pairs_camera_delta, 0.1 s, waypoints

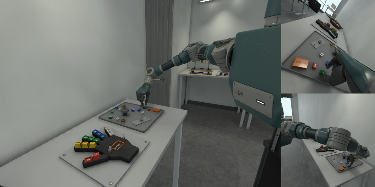R 25 70 943, -1 97 26, -63 20 -75, 10, tips 15 29 124, 15 65 126, 7 43 74, -10 41 66, -21 39 60. Base. Camera 407, -3 -95 -31

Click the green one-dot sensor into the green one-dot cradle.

position x=+1 y=+17 z=+5 grip=-1 thumb thumb_x=-1 thumb_y=+1 thumb_z=-1 index index_x=+0 index_y=+0 index_z=-1 middle middle_x=+0 middle_y=+0 middle_z=+0 ring ring_x=+0 ring_y=+0 ring_z=-1 little little_x=+0 little_y=+0 little_z=+0 | base forward=+0 left=-1 turn_left=+0.0
